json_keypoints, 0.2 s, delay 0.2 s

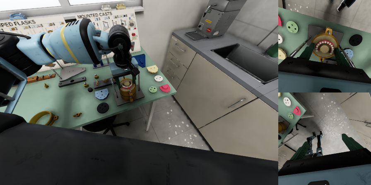R 394 -308 1233, 0 0 -100, 0 -100 0, 110. L 472 116 986, -1 0 -100, -50 86 0, 67. Base. Head 8 54. Camera 170 10 1337, 58 8 -81, 14 -99 0
{"right": {"points": [394.4, -308.5, 1353.4, 394.5, -243.3, 1233.5, 394.5, -373.3, 1233.3]}, "left": {"points": [472.3, 116.5, 1106.2, 449.7, 153.5, 986.2, 493.5, 78.5, 986.3]}, "base": [0.0, 0.0, 0.000], "head": [0.141, 0.941]}

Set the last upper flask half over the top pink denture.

{"right": {"points": [394.5, -308.6, 1353.4, 394.6, -243.5, 1233.5, 394.6, -373.5, 1233.3]}, "left": {"points": [470.4, 121.9, 1179.1, 437.7, 175.0, 1058.8, 502.3, 66.9, 1059.4]}, "base": [0.0, 0.1, 0.000], "head": [0.138, 0.940]}
